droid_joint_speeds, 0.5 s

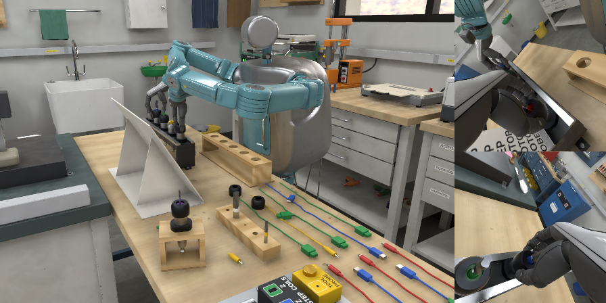R joints 133 53 -113 129 74 -99 118, 466 -278 149, 0 0 -100, 68 -73 0, 32, tips 15 23 124, 24 70 125, 5 70 125. L joints 103 22 -81 90 112 -68 -34, 468 -22 149, 0 0 -100, 19 98 0, 32, tips 16 -23 124, 24 -71 125, 6 -71 125. Torso joints 234. Base. Camera 970 1204 521, -47 -82 -34, -87 50 0

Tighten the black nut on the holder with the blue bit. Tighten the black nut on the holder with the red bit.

[0.13, -0.59, -0.40, -0.73, 0.94, -0.19, 1.33, 0.82, 0.000, 0.000, 0.000, 0.000, 0.000, 0.000, 0.000, 0.000, 0.000, 0.02, -0.66, 0.02, -1.09, 0.35, -1.14, -1.82, 0.82, 0.000, 0.000, 0.000, 0.000, 0.000, 0.000, 0.000, 0.000, 0.000, 0.001, 0.000, 0.000, 0.000]
